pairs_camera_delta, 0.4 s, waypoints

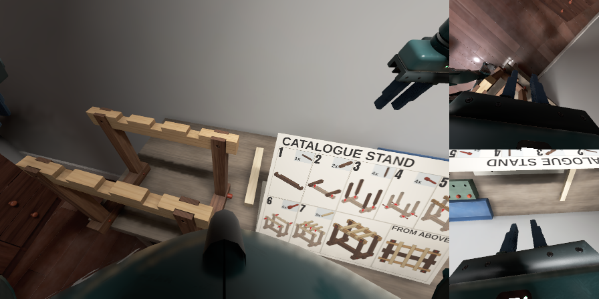R 352 -100 393, -1 47 88, -100 -5 2, 27. L -445 -67 359, -25 69 67, -25 -72 65, 26. Base. Head 0 48. Camera 1350, 0 -67 -74

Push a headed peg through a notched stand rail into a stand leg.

R: position x=+11 y=+7 z=+5 rotation rx=-8.3 ry=+8.4 rz=+21.3 | L: position x=+0 y=+0 z=+0 rotation rx=+0.0 ry=+0.2 rz=-0.1 | base forward=+0 left=+0 turn_left=+0.0 | head pan=-0.1 tilt=-0.1
